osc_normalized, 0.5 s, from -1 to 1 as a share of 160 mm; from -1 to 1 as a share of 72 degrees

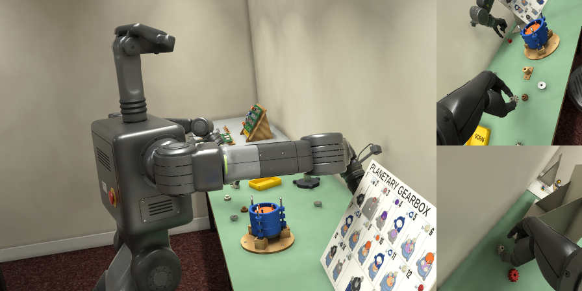R 585 -224 59, 19 -9 -98, -18 -98 5, 22, tips 15 21 124, 16 72 125, 6 43 75, -10 40 66, -21 39 59. L 383 259 109, 4 -4 -100, -52 86 -5, 3, tips 15 -33 124, 16 -57 125, 6 -45 64, -10 -42 57, -22 -41 52. Base. Camera -279 -1111 628, 40 88 -24, 89 -44 -12

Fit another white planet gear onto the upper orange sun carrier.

[0.004, -0.005, -0.056, 0.001, -0.007, -0.021, 0.60, 0.000, 0.015, 0.004, 0.006, -0.010, -0.003, 0.000, -0.001, -0.006, 0.002, 0.000, 0.007, 0.000, 0.000, 0.000, -0.167, -0.798, 0.251, 0.009, -0.010, -0.032, 1.00, 0.000, 0.000, 0.000, 0.000, 0.000, 0.000, 0.000, 0.000, 0.000, 0.000, 0.000, 0.000, 0.000, 0.000, 0.000, 0.000, 0.000, 0.000]
